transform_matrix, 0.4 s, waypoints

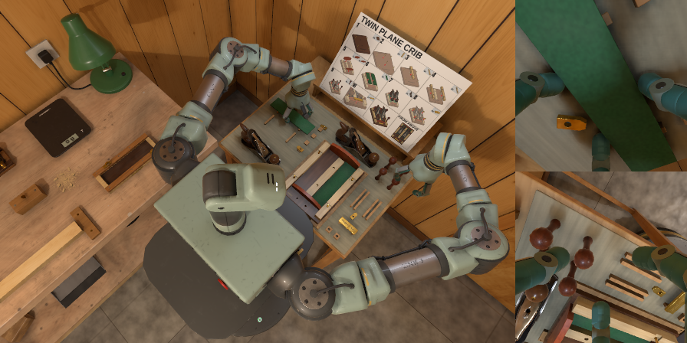R 578 -248 145, 0 0 -100, -100 1 0, 61, tips 0 -38 147, 33 19 147, -33 19 147. L 575 245 19, 0 0 -100, -100 -1 0, 70, tips 0 43 147, 37 -21 146, -37 -21 147. Base. Camera -53 -159 1153, 28 27 -92, 70 -72 0
right matrix: -0.010 -1.000 -0.002 0.578 -1.000 0.010 0.003 -0.248 -0.003 0.002 -1.000 0.145; gripper: 0.061; thumb: 0.000 -0.038 0.147; index: 0.033 0.019 0.147; middle: -0.033 0.019 0.147
left matrix: 0.006 -1.000 -0.002 0.575 -1.000 -0.006 -0.003 0.245 0.003 0.002 -1.000 0.019; gripper: 0.070; thumb: 0.000 0.043 0.147; index: 0.037 -0.021 0.146; middle: -0.037 -0.021 0.147
base: 0.000 0.000 0.000

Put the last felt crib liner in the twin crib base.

right matrix: -0.010 -1.000 -0.002 0.578 -1.000 0.010 0.002 -0.248 -0.002 0.002 -1.000 0.145; thumb: 0.000 -0.039 0.146
left matrix: 0.015 -1.000 0.003 0.574 -1.000 -0.015 0.003 0.244 -0.003 -0.003 -1.000 0.031; gripper: 0.047; thumb: 0.000 0.030 0.145; index: 0.025 -0.013 0.144; middle: -0.024 -0.013 0.144
